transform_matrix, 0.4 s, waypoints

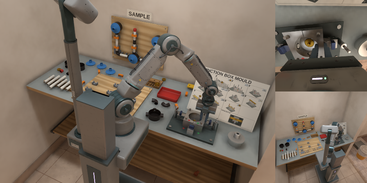R 368 -396 922, -1 -2 -100, 1 -100 2, 18. Base. Camera -770 -467 1868, 74 33 -58, 43 -90 4
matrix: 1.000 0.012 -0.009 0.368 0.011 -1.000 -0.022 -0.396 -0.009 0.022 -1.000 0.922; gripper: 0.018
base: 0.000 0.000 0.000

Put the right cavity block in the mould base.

matrix: 1.000 0.012 -0.010 0.368 0.011 -1.000 -0.022 -0.396 -0.010 0.022 -1.000 0.921; gripper: 0.033
